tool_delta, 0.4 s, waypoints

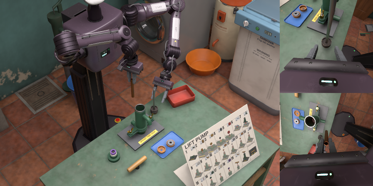R -74 1229 1309, 0 100 -1, -88 0 48, 15. L 62 1477 1409, -35 69 -63, -88 0 48, 57. Base. Camera 1547, -2 71 70, 100 3 0

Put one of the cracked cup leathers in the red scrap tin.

R500500500500500500485 L511501548500499500500 B500500500
